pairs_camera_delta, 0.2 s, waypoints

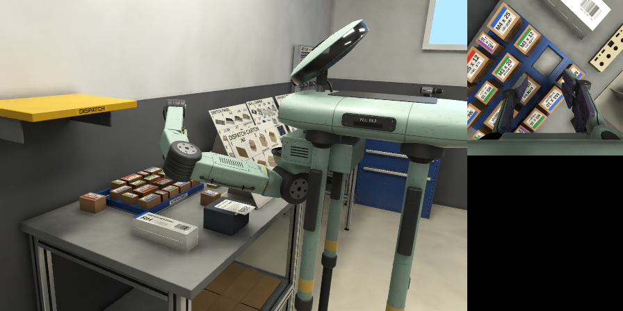R -234 34 1499, -9 84 53, 98 -1 18, 63. Base. Camera 553, 4 -96 -26

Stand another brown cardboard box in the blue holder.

position x=+20 y=+6 z=-17 rotation rx=-5.6 ry=-6.8 rz=-3.5 | base forward=+0 left=+0 turn_left=+0.0
